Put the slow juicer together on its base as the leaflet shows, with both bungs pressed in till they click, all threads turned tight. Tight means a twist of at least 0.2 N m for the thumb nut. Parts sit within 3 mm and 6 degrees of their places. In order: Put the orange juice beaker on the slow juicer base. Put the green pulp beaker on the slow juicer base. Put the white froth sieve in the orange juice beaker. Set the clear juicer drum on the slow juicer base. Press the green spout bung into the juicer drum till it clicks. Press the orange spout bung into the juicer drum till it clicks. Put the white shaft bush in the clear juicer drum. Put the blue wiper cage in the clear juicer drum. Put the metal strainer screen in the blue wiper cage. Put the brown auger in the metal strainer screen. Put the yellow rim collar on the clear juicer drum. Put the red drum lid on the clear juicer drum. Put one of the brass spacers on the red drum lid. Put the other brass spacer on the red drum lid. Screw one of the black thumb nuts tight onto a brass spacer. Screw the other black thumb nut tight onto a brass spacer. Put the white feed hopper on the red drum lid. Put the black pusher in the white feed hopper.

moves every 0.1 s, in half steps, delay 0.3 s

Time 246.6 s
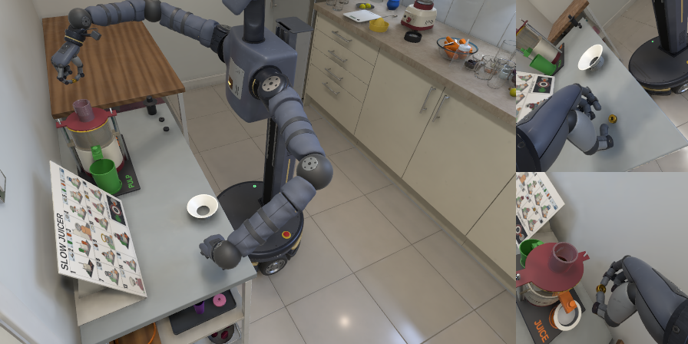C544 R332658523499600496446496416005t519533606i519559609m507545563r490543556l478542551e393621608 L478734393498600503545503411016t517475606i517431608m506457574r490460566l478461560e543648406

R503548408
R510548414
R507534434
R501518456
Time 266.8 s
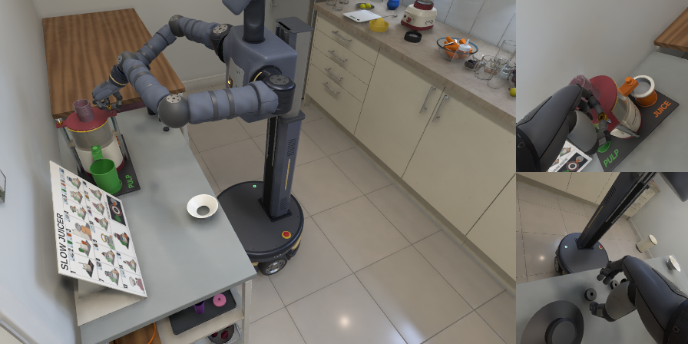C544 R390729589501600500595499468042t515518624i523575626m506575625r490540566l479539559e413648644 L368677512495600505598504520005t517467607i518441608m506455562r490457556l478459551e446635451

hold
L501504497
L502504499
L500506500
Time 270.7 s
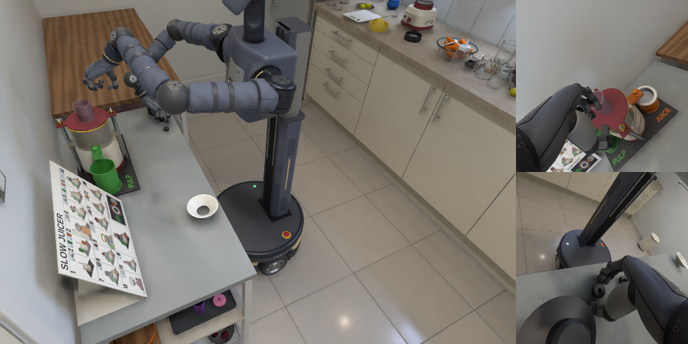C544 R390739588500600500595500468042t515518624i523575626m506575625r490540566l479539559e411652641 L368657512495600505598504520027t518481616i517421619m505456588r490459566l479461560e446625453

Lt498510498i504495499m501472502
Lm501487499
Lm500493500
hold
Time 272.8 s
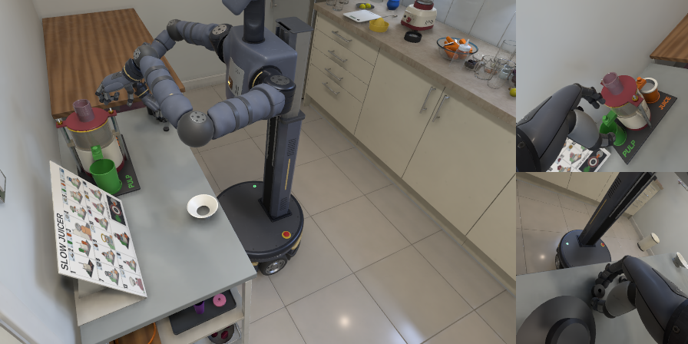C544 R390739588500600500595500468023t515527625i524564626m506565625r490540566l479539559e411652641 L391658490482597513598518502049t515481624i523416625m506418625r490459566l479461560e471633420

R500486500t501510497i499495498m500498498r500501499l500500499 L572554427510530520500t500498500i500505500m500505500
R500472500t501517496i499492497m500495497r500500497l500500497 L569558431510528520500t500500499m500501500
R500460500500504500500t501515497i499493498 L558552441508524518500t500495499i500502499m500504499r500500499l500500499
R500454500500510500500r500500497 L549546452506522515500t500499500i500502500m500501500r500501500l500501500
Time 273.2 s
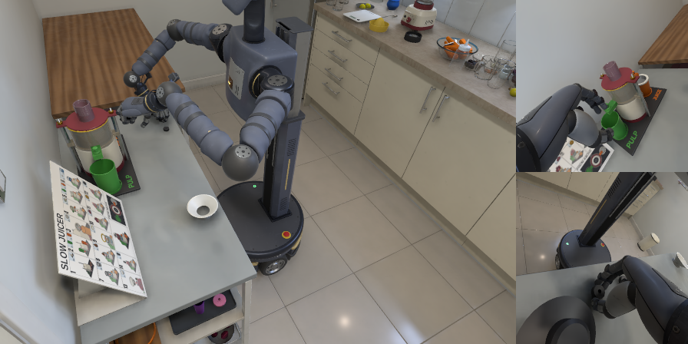C544 R390737588500600500595500468021t515527624i524562626m506563626r490540566l479539559e411652642 L408668475471593524593533483034t515478625i523429626m506428625r490459566l479461560e503645405

R498452501500512500500i499492498m499494498r500500497l501500498 L543542456507520512500t500495499i500504499m500503499r500500499l500500499
R496448502500514500500t502514496r500500497l501501498 L538540461505518513500t501490498i500506499m500505499r500500497l500500498
R497444499500516500500r500500497l501501498 L537538463505518513500t500501500i501500500m501500500r499500500l500500501
R498442496499518498500t502515496r500500497l500500498 L536538466505518513500i500498501m500498501r500500501l500500501e552530511
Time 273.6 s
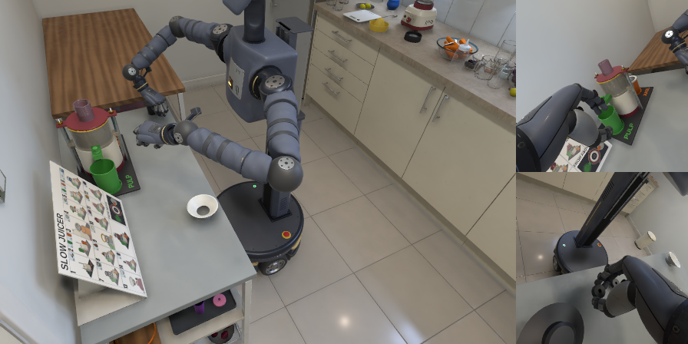C544 R390728588500600500593500463019t515528625i524562626m507563625r490540562l479539556e414648645 L419678464465587535584546470029t515475624i523431625m506431625r490460566l479461559e527647403

R497440497499518498500i498491497m500493497l500500498 L538538465505518513500m500497501e547534513
R494432496500522500500t502515496r500501498l500500498 L543544463505520513500t500503501e542524513
R491426495500526500500t503516495 L548548459506520515500e539514512
R488420492498528501500r499501498l500501499 L553552454507522517500e531514511
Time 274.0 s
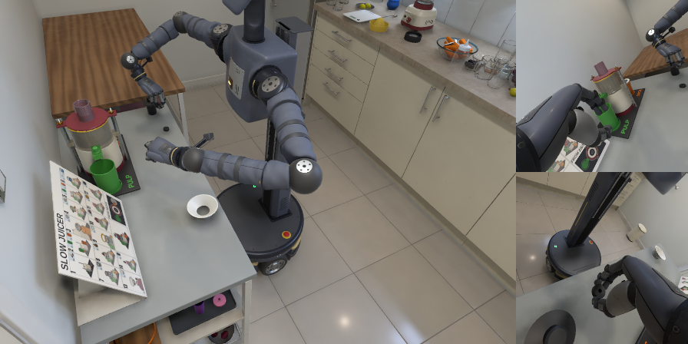C544 R389715587500600500587500451019t515529624i524562626m506563625r491540559l479540553e418645649 L427686456462582543575555462029t515475624i524431625m506431625r490460566l479461559e539652406

R485412489498534501500r499501499 L561560449508526520500e525528513
R479408485500538500500t502517495r499501499 L568566444508528520500e520544518
R475412482499538498500l500501499 L572570444508528520500e513558521
R469418478499538498500r500501499 L571572447508526518500e505566524
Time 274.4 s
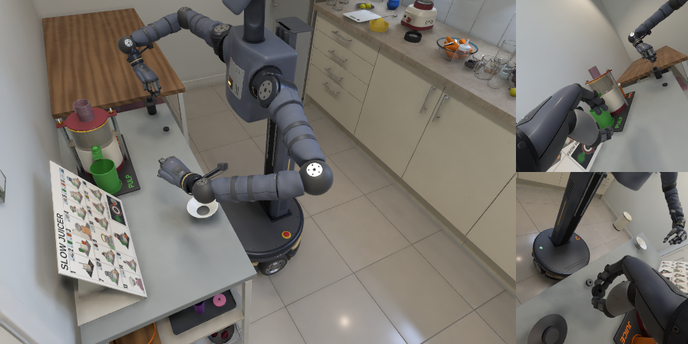C544 R387697586499600499574500433019t515529624i524562626m506563625r490541557l479541552e422641653 L439697446460574553560565454030t515476624i523431626m506431625r490460566l479461559e546656409

R464424476500538500500r500502499 L571574447509524516500e497578529
R458430472500538500500 L570574449506524515500e488584535
R453436470498538501500 L567574457505522513500e481584538
R449444465498536501500 L556566468504518509500e475564530
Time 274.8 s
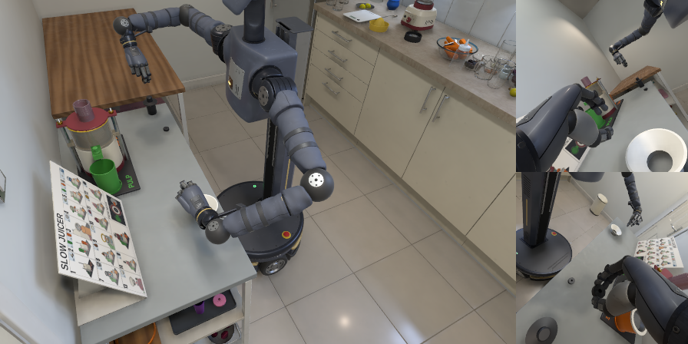C544 R380679581500600499552499415019t515529624i524562626m506563625r490542556l478542551e422639653 L455712434460565565540576449030t515476624i523431626m506431625r490460566l479461560e548670414

R445452460500538500500 L537552485502512504500
R441460457500538500500 L517534495501508502500
R440466455498538501500e470482469
R440470453498538501500e469480467 L501504502
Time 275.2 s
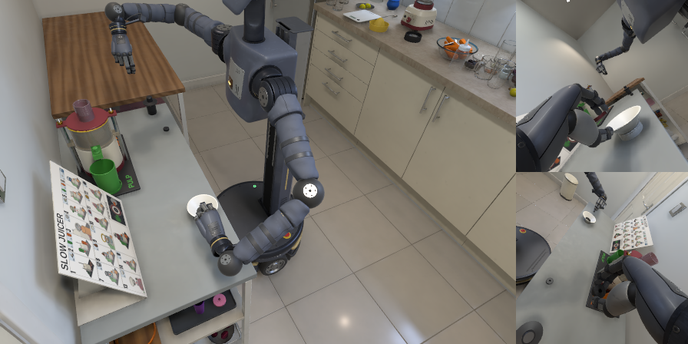C544 R369666573500600499525499403019t515529624i524562626m506563625r490543556l478542551e416637648 L467725427462559571528581448030t515476624i523431626m506431625r490460566l479461560e544683420

R440472453501538502500i498490497m500492497e468484464
R441474451501538502500e466486460
R440472449499538503500
R444472447498538501500
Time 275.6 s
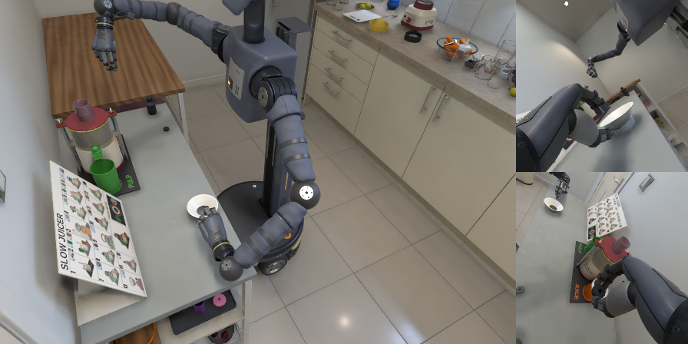C544 R356659563500600498497498400019t515529624i524562626m506563625r490543556l478542551e408633640 L468727427464559572526581448030t515476624i523431626m506431625r490460566l479461560e543685420

R447470444500538500500
R450472436501538502500
R455480428499538503500
R461488421499538503500
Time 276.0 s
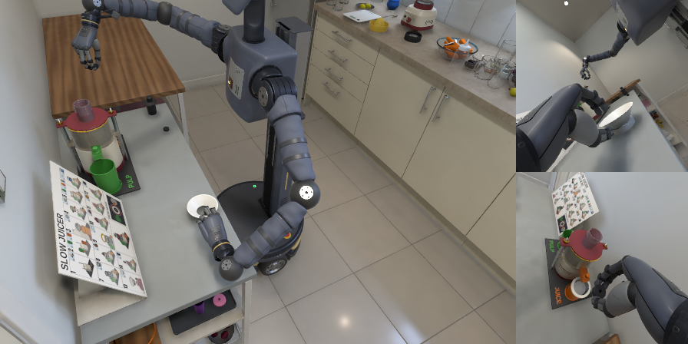C544 R343653551499600498468498405018t515529624i524561626m507563625r490543556l478542551e401629629 L468727427464559572527581447030t515476624i523431626m506431625r490460566l479461560e543685420

R469500415500538500500e475476435
R478514410500538500500e479476433
R483524405499538503500
R487534401499538503500
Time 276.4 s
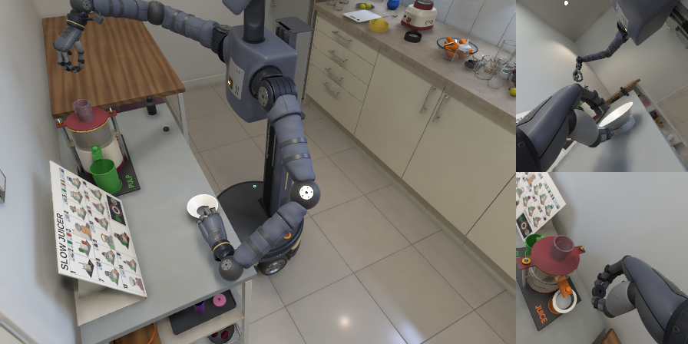C544 R335650534499600498442498418018t515529624i524561626m507563625r490543556l478542551e395625615 L468727427464559572527581447030t515476624i523431626m506431625r490460566l479461560e543685420

R491542400500536500500
R494544401500534500500
R493540405498532501500
R493532421498526501500
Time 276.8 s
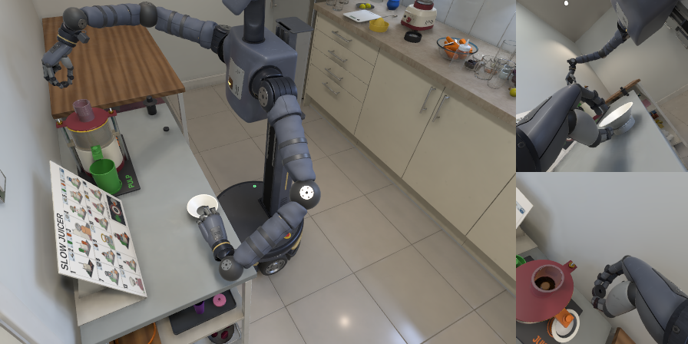C544 R331656513498600499422497438018t515529624i524561626m507563625r490543556l478542551e391622598 L468727427464559572527581447030t515476624i523431626m506431625r490460566l479461560e543685420

R493520442500516500500
R494508466501508502500
R497500486501504502500
hold
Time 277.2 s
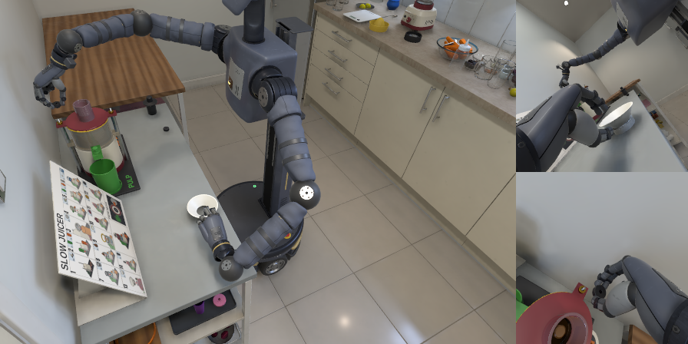C544 R330663495498600499412498453018t516529624i524560625m507563625r490543556l478542551e390624579 L468727427464559572527581447030t515476624i523431626m506431625r490460566l479461560e543685420

R501498502
Rt501517495i499494498
hold
R500500500
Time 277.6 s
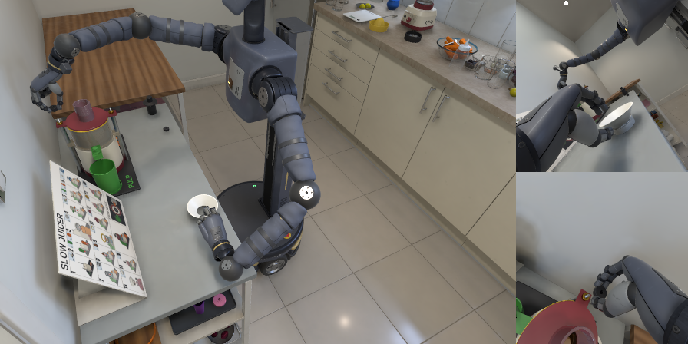C544 R330664493497600499411497455017t516529624i524559625m507563625r490543556l478542551e390624576 L468727427464559572527581447030t515476624i523431626m506431625r490460566l479461560e543685420

R502504499e500496500
R501508497e502494499
R501508497e499502498 L500500500
R501508497m499490496e499506498
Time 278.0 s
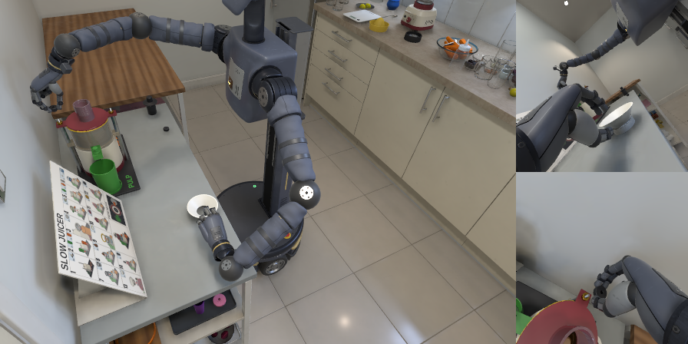C544 R330664493497600499411497455017t516530624i524559625m507563625r490543556l478542551e390623577 L468727427464559572527581447030t515476624i523431626m506431625r490460566l479461560e543685420

R501508497e499504498
R501510497e501500497
R502510499e499502498
R500508500
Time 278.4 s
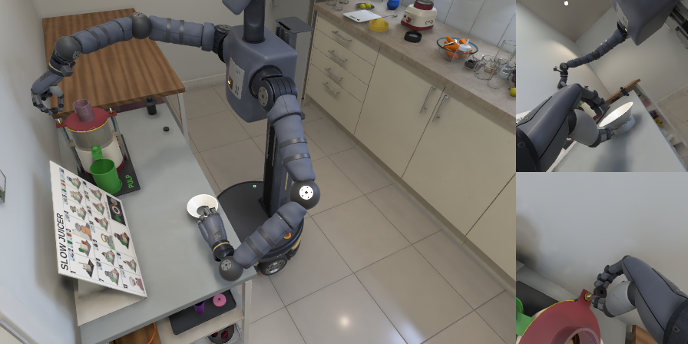C544 R330666492497600499411497455017t516530624i524559625m506563625r490543556l478542551e390624576 L468727427464559572527581447030t515476624i523431626m506431625r490460566l479461560e543685420

R500508500
R500510500
R500510500
R500508500
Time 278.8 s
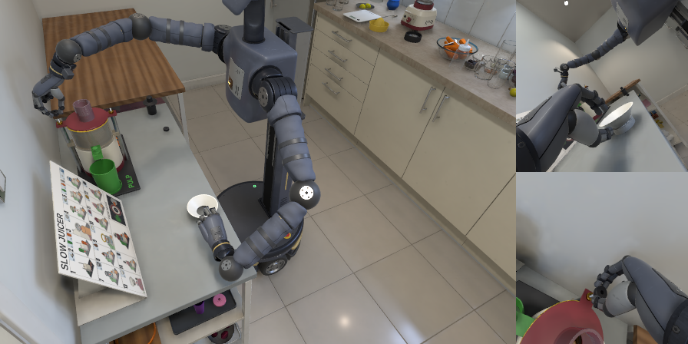C544 R330668492497600499411497455016t516530624i524558625m506563625r490543556l478542551e390625576 L468727427464559572527581447030t515476624i523431626m506431625r490460566l479461560e543685420

R501508502t499516495i499496498m500490495
R501506502
R500504500
hold
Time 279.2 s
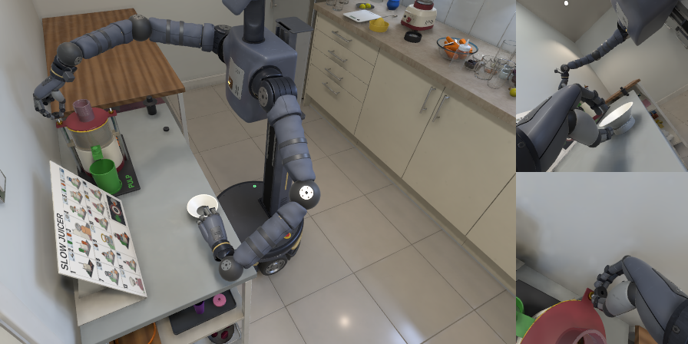C544 R330670492497600499411497455015t516530624i524557625m506563625r490543556l478542551e390626576 L468727427464559572527581447030t515476624i523431626m506431625r490460566l479461560e543685420

hold
R502500499i499498500m499488495
R503500501
hold
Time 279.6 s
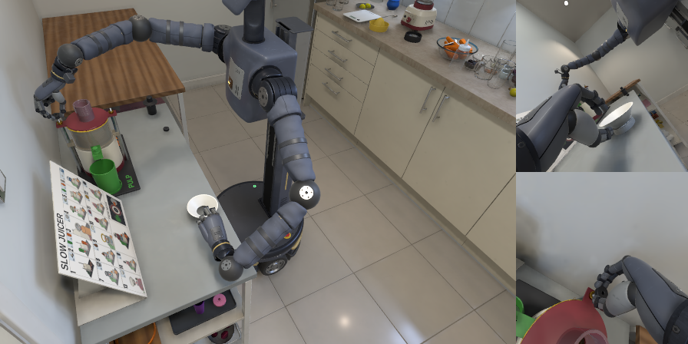C544 R330671492497600499411497455015t515531624i523557624m507564625r490543556l478542551e390626576 L468727427464559572527581447030t515476624i523431626m506431625r490460566l479461560e543685420

R500500504
R497500503
hold
R498502496
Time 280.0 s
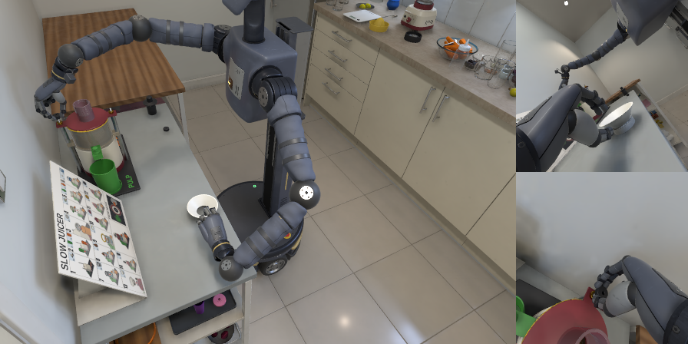C544 R330671492497600499411497455015t515531624i523557625m506564625r490543556l478542551e390626577 L468727427464559572527581447030t515476624i523431626m506431625r490460566l479461560e543685420

R500502496
R503502497
R503502501
R502502504
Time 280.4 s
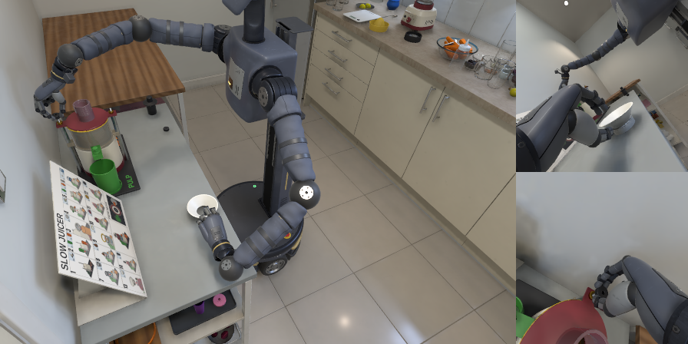C544 R330671492497600499411497455015t515531624i523557625m506564625r490543556l478542551e390626576 L468727427464559572527581447030t515476624i523431626m506431625r490460566l479461560e543685420

R500502504
hold
R498504501
hold
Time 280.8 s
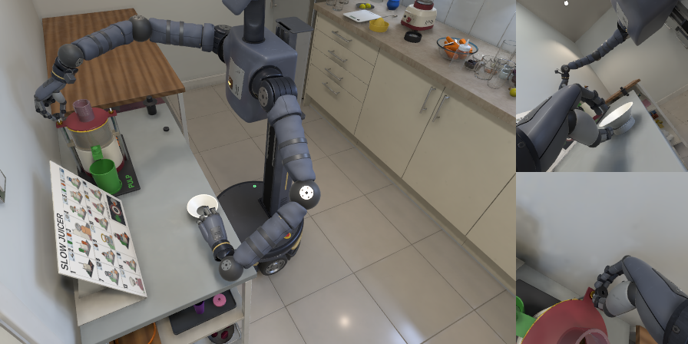C544 R330671492497600499411497455015t515531624i523557625m506564625r490543556l478542551e390626576 L468727427464559572527581447030t515476624i523431626m506431625r490460566l479461560e543685420

R500506500
R498508501t499514496i500499500
R498500501
hold
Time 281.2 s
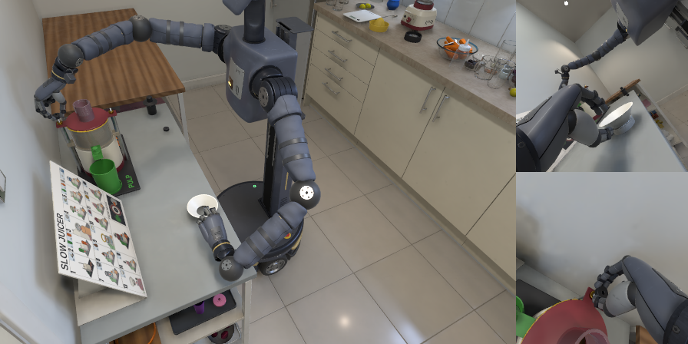C544 R330671492497600499411497455015t515531624i523557625m506564625r490543556l478542551e390626576 L468727427464559572527581447030t515476624i523431626m506431625r490460566l479461560e543685420

hold
hold
hold
R500502500m500487494
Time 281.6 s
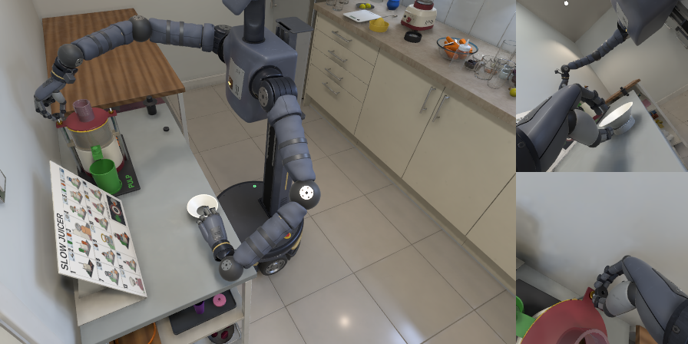C544 R330671492497600499411497455015t515531624i523557625m506564625r490543556l478542551e390626576 L468727427464559572527581447030t515476624i523431626m506431625r490460566l479461560e543685420

hold
R500498500
R500496500501502502500
R502494499
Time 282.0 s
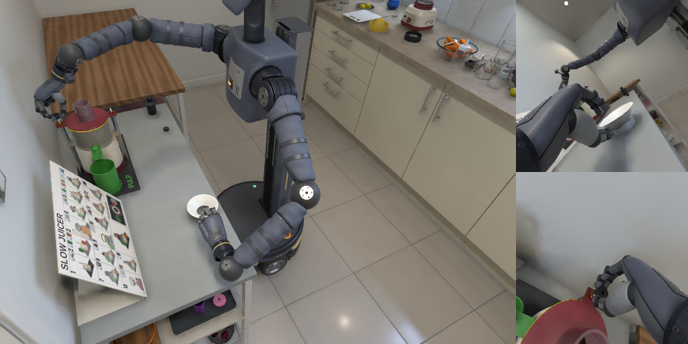C544 R330671492497600499411497455015t515531624i523557625m506564625r490543556l478542551e390626576 L468727427464559572527581447030t515476624i523431626m506431625r490460566l479461560e543685420

R501494497503500501500
R501498497503500501500
R501504497503500501500
hold
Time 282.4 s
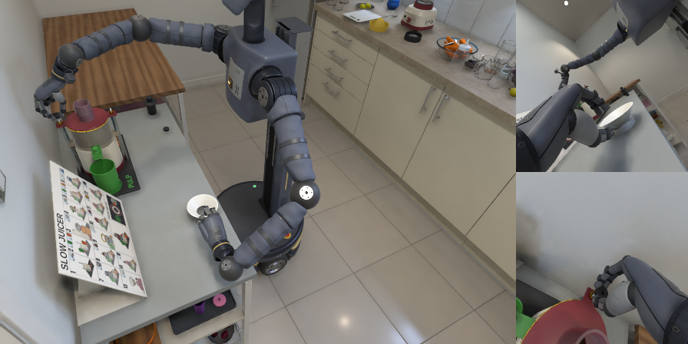C544 R330670492496600500410497456015t515531624i523557625m506564625r490543556l478542551e390626576 L468727427464559572527581447030t515476624i523431626m506431625r490460566l479461560e543685420

R497502499
R499500498
R504500498
R504500500
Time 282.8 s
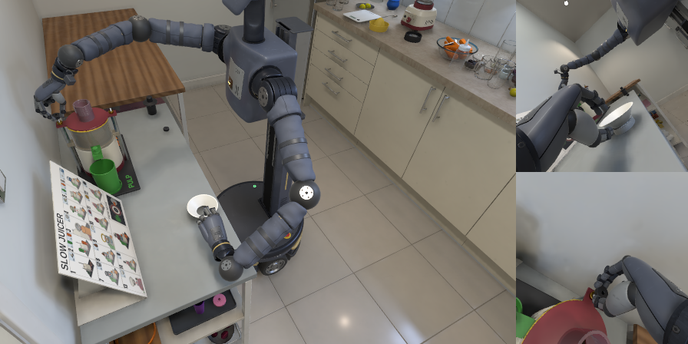C544 R330671492496600501410497456015t515531624i523557625m506564625r490543556l478542551e390626575 L468727427464559572527581447030t515476624i523431626m506431625r490460566l479461560e543685420

R502500504
hold
R497502503
R496502502
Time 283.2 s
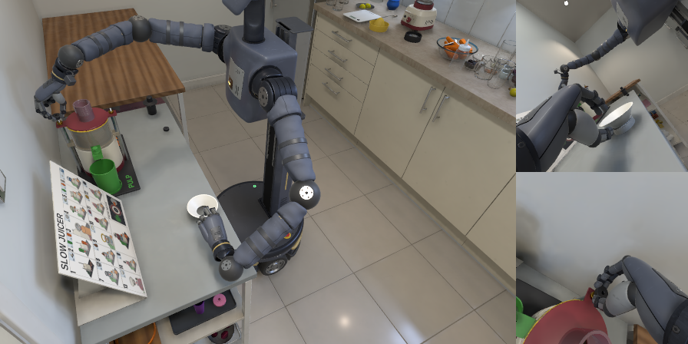C544 R330671492496600501410497456015t515531624i523557625m506564625r490543556l478542551e390626575 L468727427464559572527581447030t515476624i523431626m506431625r490460566l479461560e543685420

R497502499
R499502498
R501502497
R502502499
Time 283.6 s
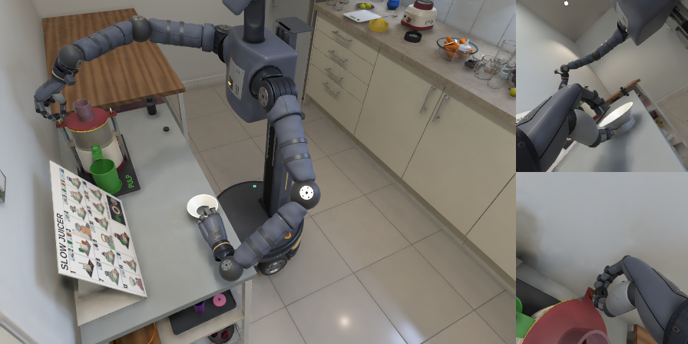C544 R330671492496600501410497456015t515530624i523557625m506564625r490543556l478542551e390626575 L468727427464559572527581447030t515476624i523431626m506431625r490460566l479461560e543685420

R501502502
hold
R499500503t498515495
hold
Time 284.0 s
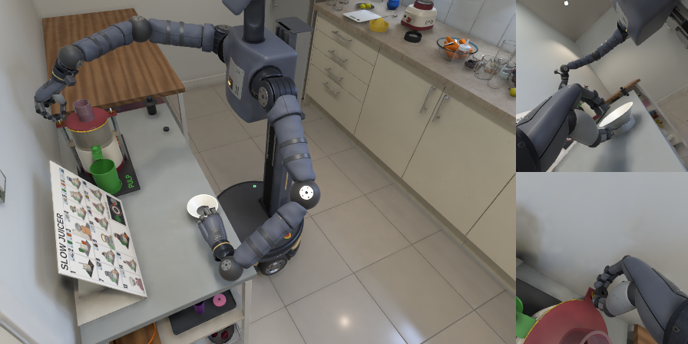C544 R330672492496600501410497456015t515530624i523557625m506564625r490543556l478542551e390626575 L468727427464559572527581447030t515476624i523431626m506431625r490460566l479461560e543685420

R498502501
R498504501
R500504500
R500506500
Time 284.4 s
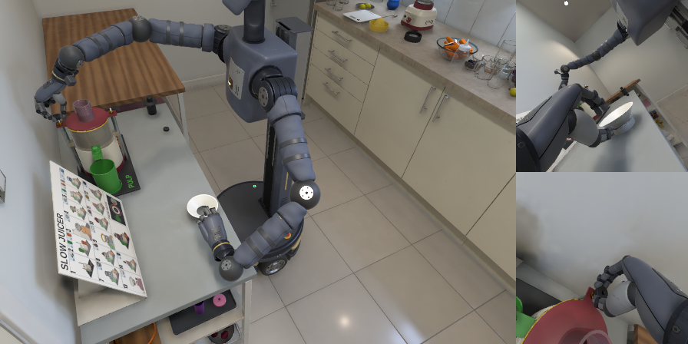C544 R330672492496600501410497456015t515530624i523557625m506564625r490543556l478542551e390626575 L468727427464559572527581447030t515476624i523431626m506431625r490460566l479461560e543685420

R498508501
R498506501
R499504503
R499504503
